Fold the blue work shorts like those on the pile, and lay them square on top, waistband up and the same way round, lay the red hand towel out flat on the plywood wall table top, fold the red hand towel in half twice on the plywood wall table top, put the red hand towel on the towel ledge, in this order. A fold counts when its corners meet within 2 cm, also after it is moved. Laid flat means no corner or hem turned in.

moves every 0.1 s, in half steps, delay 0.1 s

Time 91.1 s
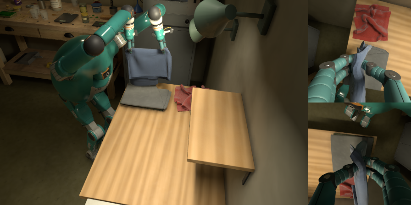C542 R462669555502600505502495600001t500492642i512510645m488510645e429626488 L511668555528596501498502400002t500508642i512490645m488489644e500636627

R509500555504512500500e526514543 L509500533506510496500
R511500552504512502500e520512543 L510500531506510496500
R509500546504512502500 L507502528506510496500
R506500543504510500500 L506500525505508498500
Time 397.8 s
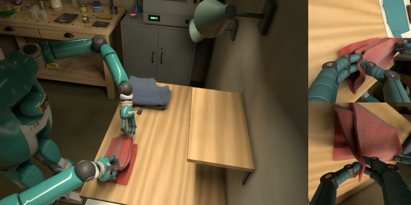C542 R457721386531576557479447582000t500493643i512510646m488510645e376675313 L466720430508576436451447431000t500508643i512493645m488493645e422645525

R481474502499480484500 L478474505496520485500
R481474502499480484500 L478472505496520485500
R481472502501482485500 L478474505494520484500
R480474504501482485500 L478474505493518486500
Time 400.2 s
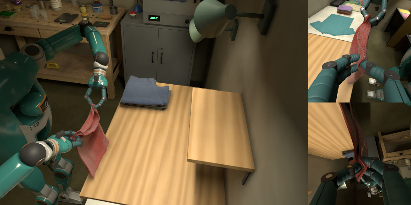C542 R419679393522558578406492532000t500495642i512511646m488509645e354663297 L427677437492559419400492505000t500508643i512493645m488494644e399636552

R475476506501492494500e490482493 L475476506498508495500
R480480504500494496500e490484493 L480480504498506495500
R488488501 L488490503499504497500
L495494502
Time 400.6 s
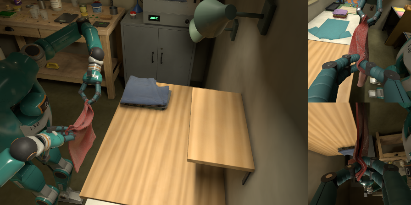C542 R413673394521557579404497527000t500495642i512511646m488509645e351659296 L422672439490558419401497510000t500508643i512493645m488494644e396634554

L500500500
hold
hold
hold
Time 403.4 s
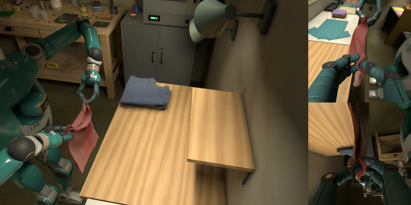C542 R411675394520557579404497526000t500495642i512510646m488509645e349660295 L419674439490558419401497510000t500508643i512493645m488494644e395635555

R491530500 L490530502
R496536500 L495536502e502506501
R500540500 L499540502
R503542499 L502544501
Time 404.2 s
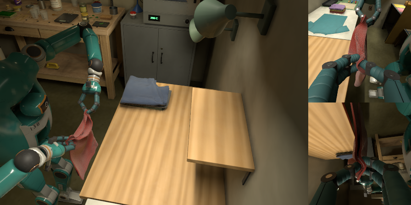C542 R411691394520557580404497526000t500495642i512510646m488509645e346669296 L419690439490557419401497511000t500508643i512493645m488494644e397641555

R527520495500504504500 L526522497500496504500
R537516493502504505500 L536518495502496505500
R542514491e522508510 L543514494502496505500
R543512489500504504500 L543512494500496504500
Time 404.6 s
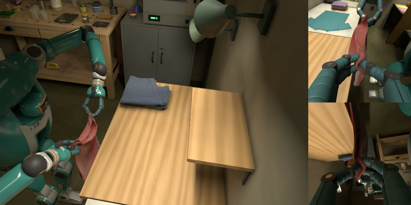C542 R417696393520557580404494529000t500495642i512510646m488509645e350672298 L425695438490558419401493508000t500508643i512493645m488494644e401646552

R543510489500504504500 L541512493500498504500
R540512490500504504500 L540512495502498505500
R537510491500504504500 L540510495503496504500
R537508491500504504500 L538508494501496503500e518506482
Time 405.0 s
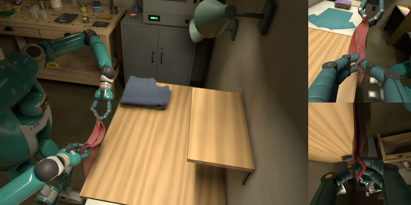C542 R425698392520557580405491531000t500495642i512510646m488509645e354674301 L433697436489557419401490506000t500508643i512493645m488494644e404649549

R539508492500502504500 L538510494500496504500e518506482
R539508492501502503500 L540508495
R539508492501504503500 L540510495501498503500
R537508491501504503500 L540510495501498503500
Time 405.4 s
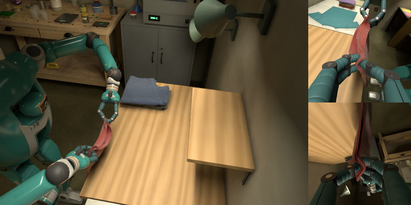C542 R434700390520557580406488532000t500495642i512510646m488509645e360676304 L442699435489557419401487504000t500508643i512493645m488494644e408651545

R538510489501502503500 L538510494501498503500
R537512491 L538510494501498503500
R539510492499502502500 L538510494
R539508492 L540510495500498500500
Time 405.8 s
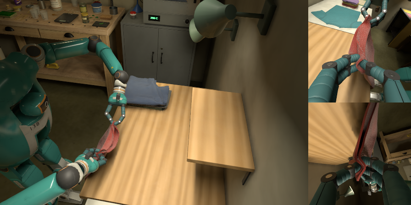C542 R442702388520557580407485534000t500495642i512510646m488509645e365678307 L451701433489557419401484502000t500508643i512493645m488494644e412654540

R537510491499502502500 L537512496
R535510492 L533512496501498503500
R530510492 L531510495
R528508493500502500500 L529506496
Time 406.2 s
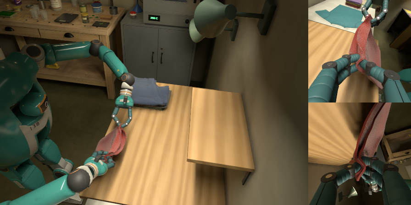C542 R451705387520557580408484535000t500495642i512510646m488509645e371679312 L459704431489557419401483501000t500508643i512493645m488494644e415658535

R522506495e516494508 L523506498
R518506495499500502500 L519506498
R513504495 L514504498
R508502497 L509500500
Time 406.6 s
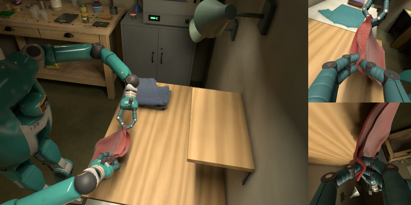C542 R456707386520557580408483535000t500495642i512510646m488509645e375679315 L464706430489557419401483501000t500508643i512493645m488494644e418660530

L504500502
hold
hold
hold
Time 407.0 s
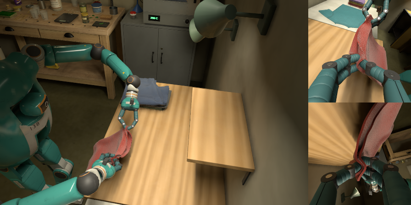C542 R457707386520557580408483535000t500495642i512510646m488509645e375679315 L465706430489557419401483501000t500508643i512493645m488494644e418660530

hold
hold
hold
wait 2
R505500498 L506500501502500501500
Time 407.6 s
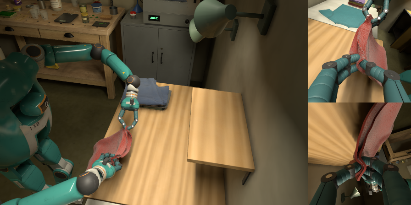C542 R457707386520557579408484535000t500495642i512510646m488509645e375679315 L465706430490557419401483501000t500508643i512493645m488494644e418660530

R512500497498502499500 L512500499503500499500
R518500495496502498500 L519500498504500497500
R523500493494500499500 L521500497505500498500
R525500494494500499500 L524500496505498498500e511488481
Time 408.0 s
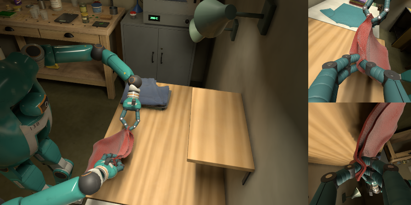C542 R460707385521559578408485536000t500495642i512510646m488509645e377678316 L468706430490559420401484500000t500508643i512493645m488494644e419660528

R525500494494502499500 L526502497504498495500
R523502493494502499500 L526502497504500495500
R523502493494500499500 L526502497506500496500
R525502494494500499500 L526500497506500496500
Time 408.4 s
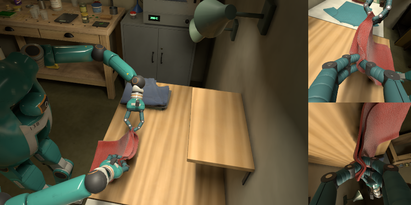C542 R466707384522562576408487537000t500495642i512510646m488509645e381676319 L474706428492562422401487499000t500508643i512493645m488494644e421659524

R525502494492502498500 L525502499505500498500
R525500494 L526502497505498498500
R523500493495500497500 L523500498506498496500
R520500494495500497500 L521502499
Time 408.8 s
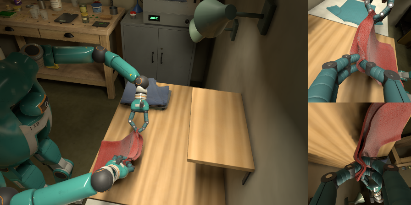C542 R472707383523565573408490538000t500495642i512510646m488509645e386674323 L480707427494566425401489498000t500508643i512493645m488494645e424658517

R516502494496502500500 L516502499504500497500
hold
R502500496498500499500
L501500503
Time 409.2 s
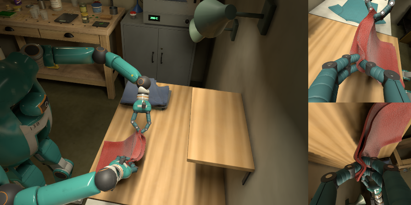C542 R474708383523566572408491538000t500495642i512510646m488509645e388673325 L482707427495567426401490498000t500508643i512493645m488494645e425658515

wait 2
L498500504
R494500499496498498500 L494500504501502498500
R487500500495496496500 L487502505503506495500
R480502500494492493500 L480502506503508493500
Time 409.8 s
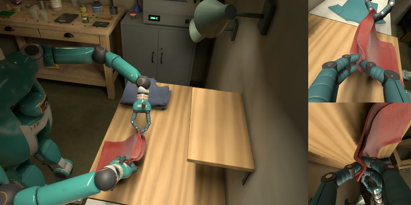C542 R473708383523567571408492537000t500495642i512510646m488509645e387673324 L481707427495567426400491498000t500508643i512493645m488494645e425657516

R474504499493490492500 L475502506502510490500
R471504502491488491500m500481491 L472504507504512486500
R466506502490486489500 L468504507504514486500
R463508503490484489500e477498474 L465506508505516485500i500519490
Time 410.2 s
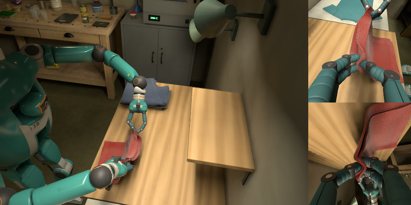C542 R468709383522569569405499531000t500495642i512510646m488509645e384674321 L476708427495569428400498505000t500508643i512493645m488494645e423657520

R462508502488484488500e477496474 L461508508508518484500
R461508504489484486500e477498478 L461508508508518484500
R461506504489482486500 L463506509506518483500
R463510503486482487500 L463510509508518484500
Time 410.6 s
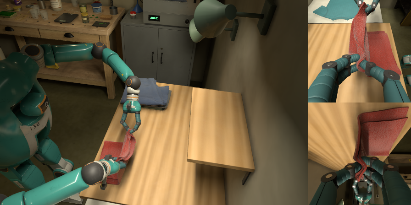C542 R460710385521572566402511519000t500495642i512510646m488508645e380674316 L468709428495572431402510517000t500508643i512493645m488494645e421655525

R465514503485482489500 L464512510510518485500e495482515
R467512504485482490500 L467512509510518485500m500518491
R467514504485484490500 L468512507510518485500
R467514504485484490500i500477489 L467514509511518485500
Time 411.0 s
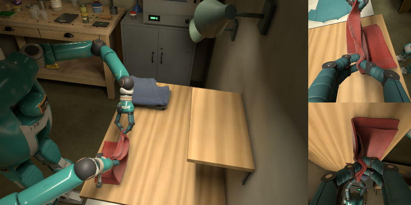C542 R452713386519577561402522503000t500495642i512510646m488508645e376673313 L460712430495577437408521533000t500508643i512493645m488494645e420652528

R468514502485482490500 L469514510511518485500
R470516503485482490500 L470516508511518485500
R470518503485482490500 L470516508511518485500t500477486
R470518503485482490500 L470516508510516487500
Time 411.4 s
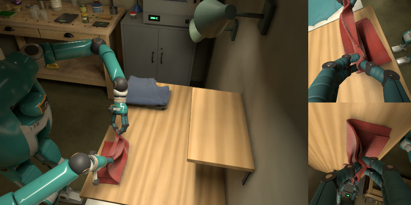C542 R446716388518581556405528490000t500495642i512510647m488508645e375673312 L454715431496582442415527544000t500508643i512493645m488494645e420650529

R468518502485482490500 L470516508510518487500
R468518502484482492500i500477488 L467518509513518486500
R467518504483482494500 L465518508514518489500
R467520504482482496500 L468518507513518491500i500520490
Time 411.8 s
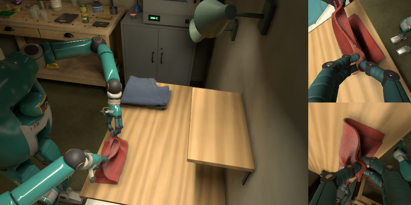C542 R439720389517586549409533474000t500495642i512510647m488508645e374673311 L447719432498586449424532557000t500508643i512493645m488494645e420649529

R467520504482482496500 L467520509513520491500e505488489
R467520504482482496500m500482491 L465520508516520490500
R467520504482482496500 L465520508516520490500
R467524504483482499500 L463524507515518492500
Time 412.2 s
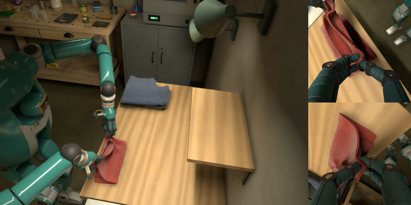C542 R431725391514591539416532456000t500495642i512510647m488508645e375672312 L439723433499591459437531571000t500508643i512493645m488494645e421647526

R466526506483482499500 L466526506515518492500
R469528505482482500500 L468530507516518494500
R471530504485484504500 L471532506516516499500
R476530504487486505500 L474532508515514501500
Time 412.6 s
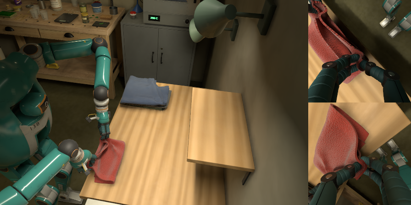C542 R425730393510595530423526442000t500495642i512510647m488508645e377674314 L432729434499595469449526582000t500508643i512493645m488494645e423648521

R479530503488488503500 L477530507513512500500
R481526502489490504500 L481526507511510501500
R485520499492492503500 L484522506509508500500
R492512498 L491514505
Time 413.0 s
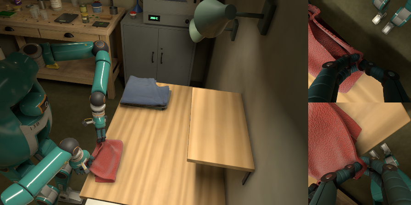C542 R421736393506597524427520435000t500495642i512510647m488508645e379675316 L428735434497597476455520587000t500508643i512493645m488494645e425650518

hold
hold
hold
L497500505t500477486
Lt500484491i500514493m500512494
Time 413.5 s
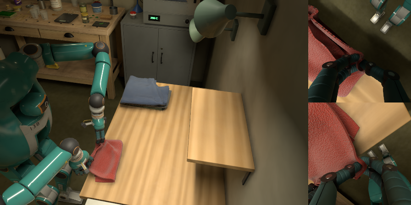C542 R420737394505597523428519433000t500495642i512510647m488508645e379676316 L427736434497597478456519588000t500508643i512493645m488494645e425650517

L500498504t500501499i500498499m500496499
L500498504t500507502i500493501m500492501
L500496504t500517502i500484501m500483501
Lt500520502i500482501m500483502
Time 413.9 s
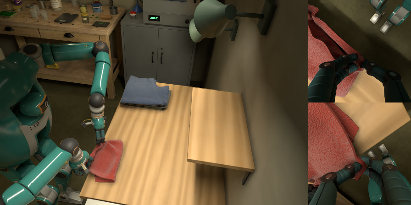C542 R420737393505597522428519433000t500495642i512510647m488508645e379676316 L427735435497598478456518588008t500513644i512487646m488488645e425650517

R499500502 Lt500516501i500484500m500489501
Lt500505500i500495500
Lt500499500i500501500
Lt500497500
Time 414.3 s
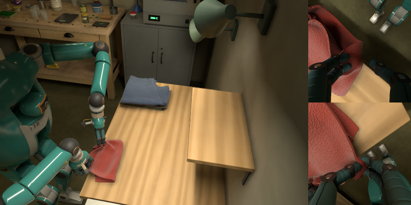C542 R420737393505597522428519433000t500495642i512510647m488508645e379676316 L427735435497598479456518588038t500528645i512473646m488475647e425650517

hold
L498498499t500503500i500497500m500495500
L497490501501496498500t500504500i500496500
L497478501502492496500
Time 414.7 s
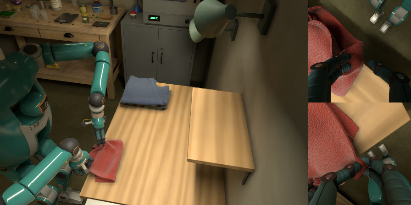C542 R420737393505597522428519433000t500495642i512510647m488508645e379676316 L427734435497598479455518588040t500529646i512472646m488472647e425649518

L496470500502488496500
L493464501503484495500
L490470502502480492500
L488482503501478489500
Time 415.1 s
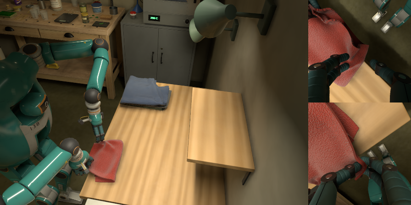C542 R420737393505597522428519433000t500495642i512509647m488508645e379676316 L426728435503598480448519583043t500531646i512470646m488470647e425646518

L483494503500478487500
L481500502499480484500
L479502503497480483500e503508495
L479502503494478484500e503514495
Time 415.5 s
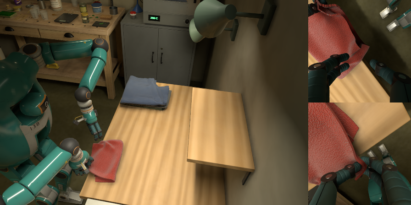C542 R420737393505597522428519433000t500495642i512509647m488508645e379676316 L422727436520596481436528572044t500531646i512470646m488470647e425646518

L477502502494478484500e502522490
L476504504494478484500
L477502502495478482500
L477506502495478482500
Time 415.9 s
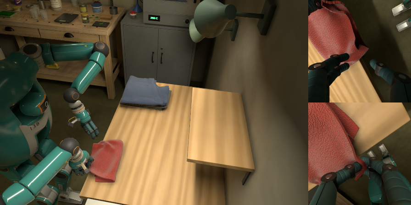C542 R420737393505597522428519433000t500495642i512509647m488508645e379675316 L418727437535591481430540559044t500531646i512470646m488470647e426652515

L479504501495480482500
L481504502494480484500
L484504501492480483500
L487506500491480482500
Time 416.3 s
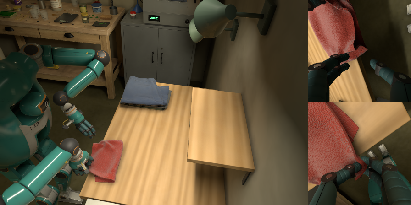C542 R420737393505597522428519433000t500495642i512509647m488508645e379676316 L415727437548586482428550547044t500531646i512470646m488470647e426659510

L487510500491482482500
L487510500490484480500e498536462
L488510501489486481500e499530464
L494506499
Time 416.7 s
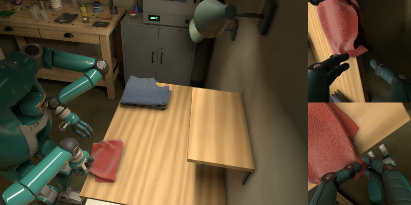C542 R420737393505597522428519433000t500495642i512509647m488508645e379675316 L412729437563576483431564533044t500531646i512470646m488470647e426668502

L497504501499498497500
L502500501
hold
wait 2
Rt500519489i500480489m500484492
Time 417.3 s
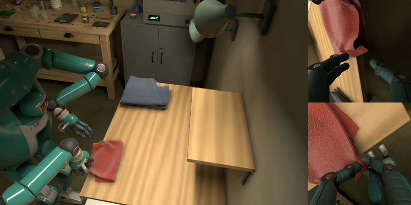C542 R420737393505597522428519433000t500495642i512510647m488508645e379676316 L412730437565574483432567530044t500531646i512470646m488470647e425671500

R500498500t500508496i500490494m500493497
R500496500t500489502i500506499m500508501
R500496500t500489504i500505500m500507502
Rt500479503i500514500m500516501
R500498500t500482502i500514500m500514501
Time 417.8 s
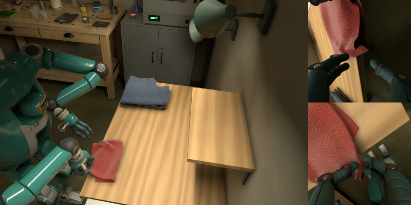C542 R420737393505597522428519433010t500486644i512514646m488514646e379675316 L412730437565574483432567530044t500531646i512470646m488470647e425671500

Rt500490500i500510500m500510500
R500498500t500497500m500504500
Rt500501500i500501500
hold
R500498500t500496500i500505500m500505500
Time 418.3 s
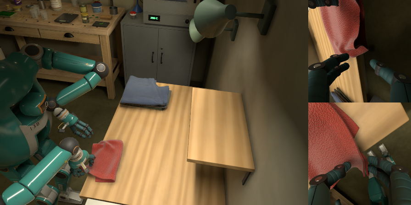C542 R420736393505597522428519433035t500474645i512525646m488525646e379675316 L412730437565574483432567530044t500531646i512470646m488470647e425671500

R498488499500504500500t500495500
R495474497500506500500m500504500
R493462497499510497500
R492456494499514497500
